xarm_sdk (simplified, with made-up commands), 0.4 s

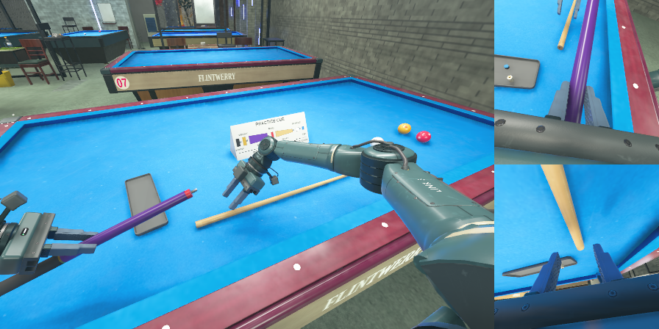R 564 -176 75, -1 67 -74, -100 -1 1, 50. L 498 172 146, 0 -83 -56, -100 0 0, 23. Base. Head -24 36. Camera 110 -35 556, 74 -33 -59, -41 -91 0
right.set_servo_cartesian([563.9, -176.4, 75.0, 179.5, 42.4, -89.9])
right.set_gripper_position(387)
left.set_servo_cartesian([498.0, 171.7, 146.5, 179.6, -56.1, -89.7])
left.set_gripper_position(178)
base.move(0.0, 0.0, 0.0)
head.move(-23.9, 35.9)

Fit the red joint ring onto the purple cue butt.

right.set_servo_cartesian([563.5, -167.8, 64.2, 180.2, 42.0, -89.5])
right.set_gripper_position(271)
left.set_servo_cartesian([497.7, 172.0, 147.1, 179.7, -55.9, -89.7])
left.set_gripper_position(4)
